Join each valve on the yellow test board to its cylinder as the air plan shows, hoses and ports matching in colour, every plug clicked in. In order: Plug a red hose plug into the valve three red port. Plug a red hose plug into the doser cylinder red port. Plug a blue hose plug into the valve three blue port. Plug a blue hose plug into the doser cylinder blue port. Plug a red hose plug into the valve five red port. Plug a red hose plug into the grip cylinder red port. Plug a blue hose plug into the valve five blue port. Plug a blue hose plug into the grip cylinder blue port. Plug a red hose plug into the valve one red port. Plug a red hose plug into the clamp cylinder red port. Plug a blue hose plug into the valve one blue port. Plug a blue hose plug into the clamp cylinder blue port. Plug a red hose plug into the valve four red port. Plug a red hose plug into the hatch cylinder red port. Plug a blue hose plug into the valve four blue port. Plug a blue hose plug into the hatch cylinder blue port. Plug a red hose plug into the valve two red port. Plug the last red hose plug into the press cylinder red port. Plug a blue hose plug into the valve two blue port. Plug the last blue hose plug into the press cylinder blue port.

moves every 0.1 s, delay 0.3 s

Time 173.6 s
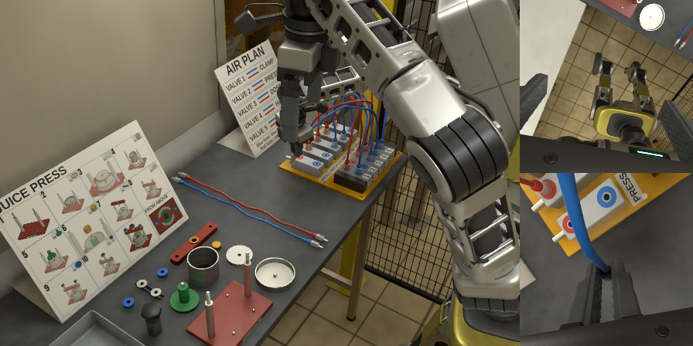C537 R530710555516594529559515421011e591645550 L517602418500600500535500594110e555581367

R531507533506490487500
R526509530504494492500
R519511524
R511514514
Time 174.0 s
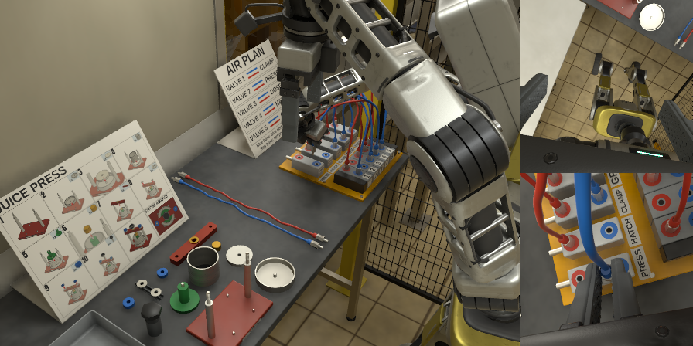C537 R544710566534581548578504438011e593643551 L517602418500600500535500594110e555581366

R503516505500500500500
R500515501
R500512499
R500506500
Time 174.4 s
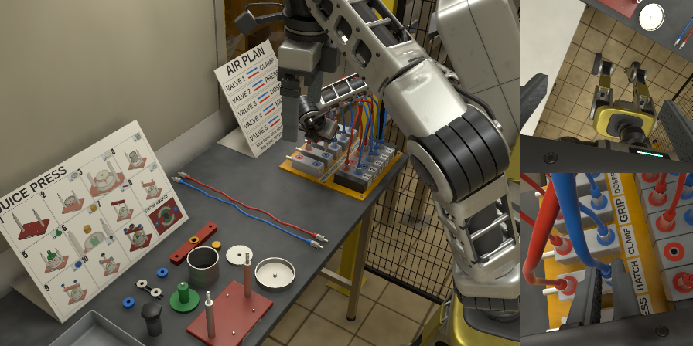C537 R552715576537577552582500442011e599645554 L517602418500600500535500594110e555581366

R499504501
hold
hold
R500508501
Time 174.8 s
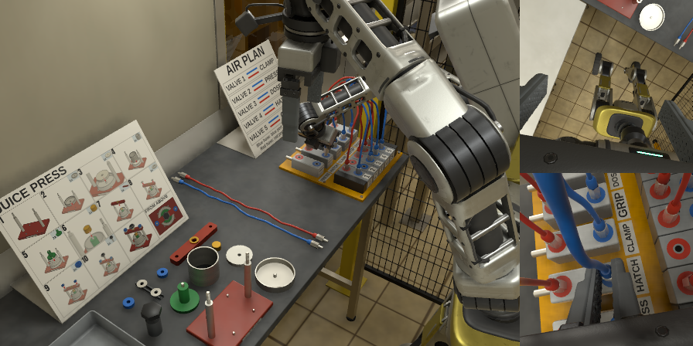C537 R553720576537577553582500442011e597647553 L518602418500600500535500594110e555581366

R500513501
R500515501
R500517501
R500516501
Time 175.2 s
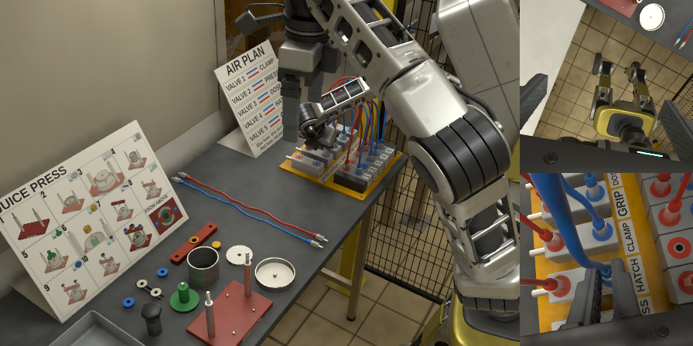C537 R553721576537576553582500442011e597648553 L518602418500600500535500594110e555581366

hold
R500514501498499501500
hold
R500512501
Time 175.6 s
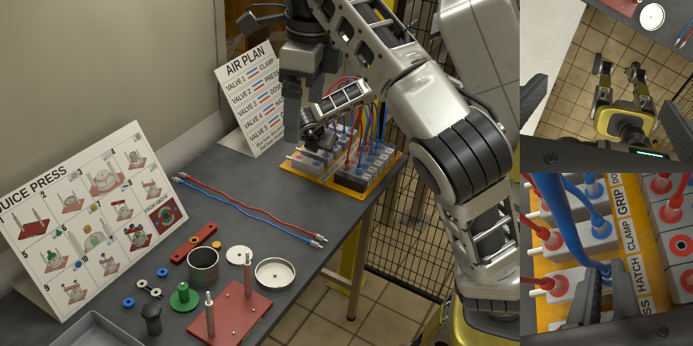C537 R552722576538575554581501442011e596649553 L518602417500600501535500594110e555581366

R500507501
R500502501498499501510
R500501501
hold
hold
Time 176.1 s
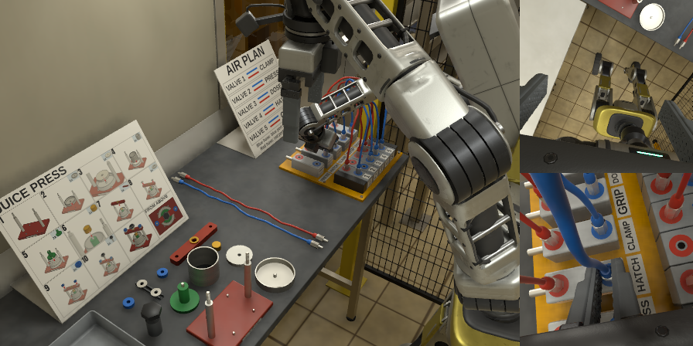C537 R553722576537576554582500442011e596649553 L518602418500600500535500594110e555581366

R499498498
R491489488499500500500
R482479477497500501500
R474476469491498506500
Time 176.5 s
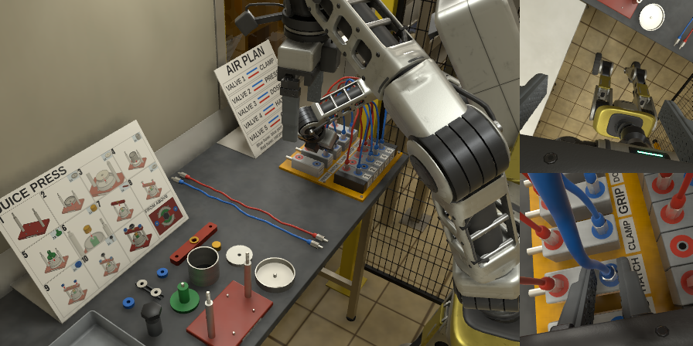C537 R553722576537576553582500443021e597649553 L517602418500600500535500594110e555581367

R470478466484495509500
R470484464476490510500
R474490461471486508500
R482497461471482503500
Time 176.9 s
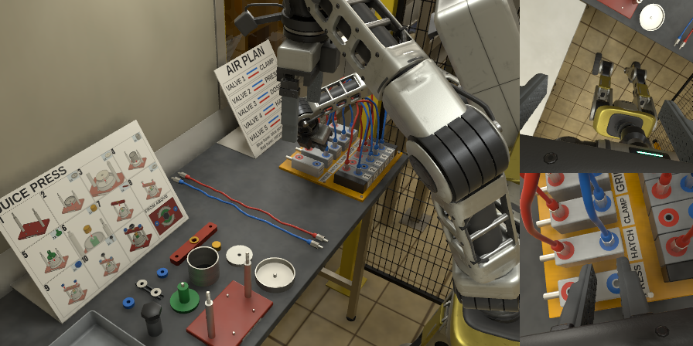C537 R544714566531583546583500445021e594646552 L517602418500600500535500594110e555581366

R489503461472478498500
R494507462473476496500
R497508463473475495500
R499508463474475494500
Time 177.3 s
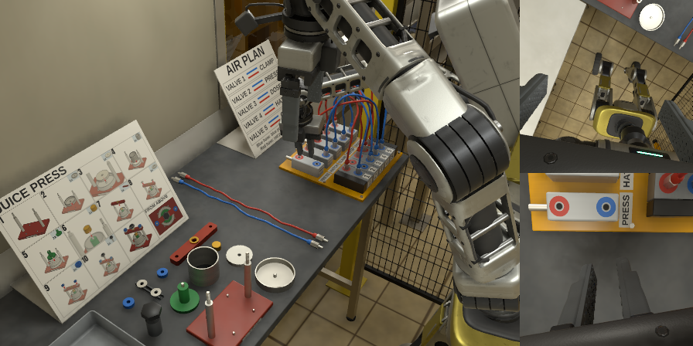C537 R534710549517598513594488468021e595644552 L517602418500600500535500594110e555581366

R498508463474475494500
R498509463474474494500
R498509463474474494500
R498509463475475494500
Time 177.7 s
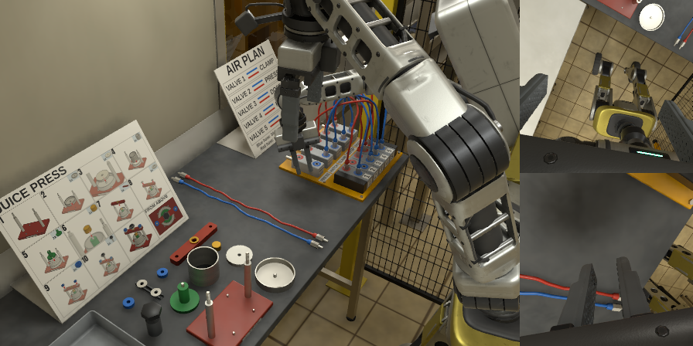C537 R533713532526595482596476513021e590649550 L517602418500600500535500594110e555581366

R498508462475475494500
R499509462475475494500
R498512465476476495500
R499519475482482496500
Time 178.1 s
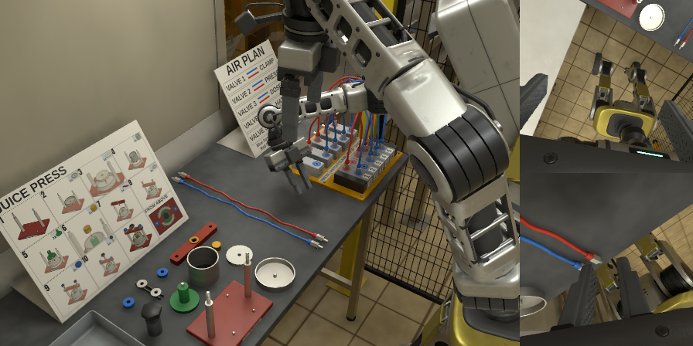C537 R532717516546580461581482556021e579657541 L517602418500600500535500594110e555581366

R500523486490490498500e478513462
R500516495496496500500
hold
hold
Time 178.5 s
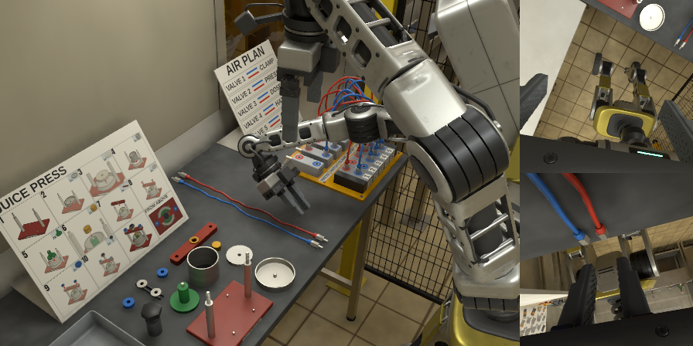C537 R531724503564562455558498581021e565667523 L517602418500600500535500594110e555581366

hold
hold
hold
R507507496
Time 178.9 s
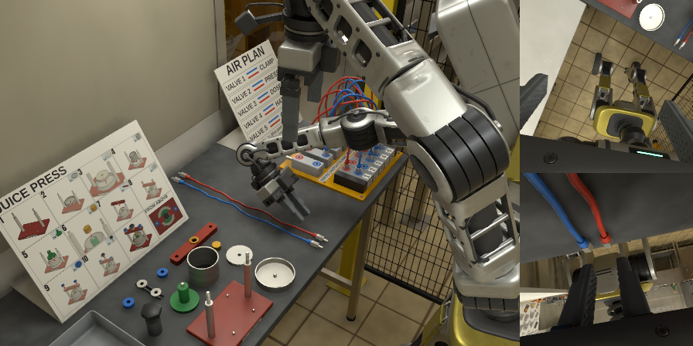C537 R531726502565562455557500582021e563668517 L517602418500600500535500594110e555581366

R513515491
R516518490
R516516490
R511514493
R506513496
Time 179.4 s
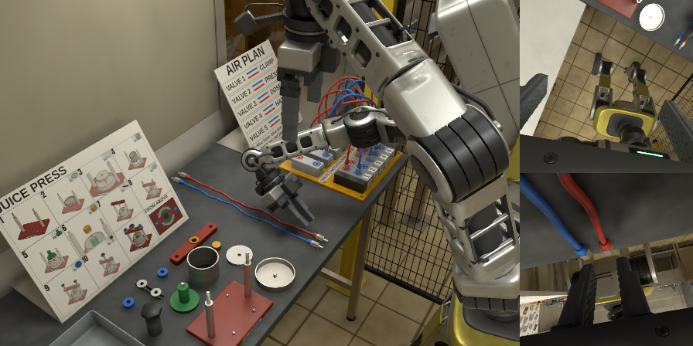C537 R535731500565562455557500582021e565669521 L517602418500600500535500594110e555581366

R502509498
R501506499
hold
hold
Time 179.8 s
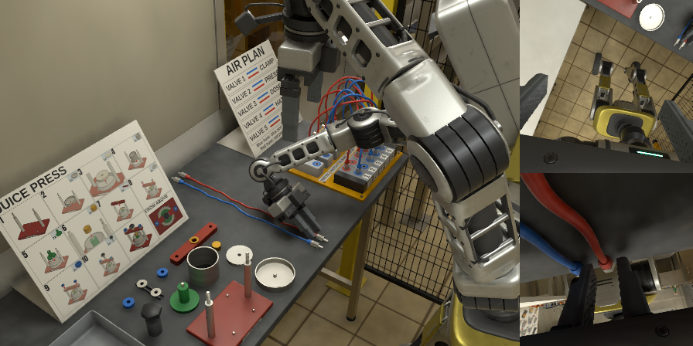C537 R539737497565562455557500582021e569672525 L517602418500600500535500594110e555581366

R500500500500500500478
hold
hold
hold
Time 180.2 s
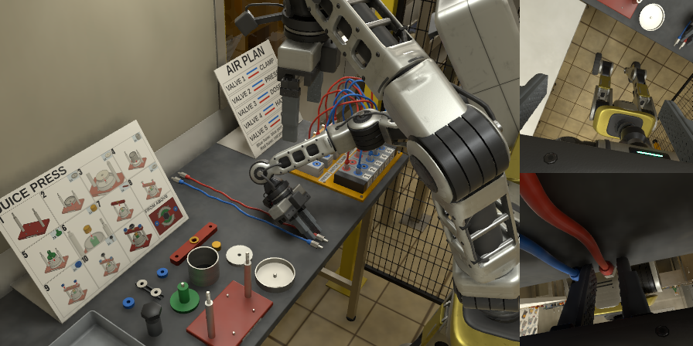C537 R539738497565562455557500582021e569673524 L517602418500600500535500594110e555581366

hold
hold
R501486500
R502473501501500502500
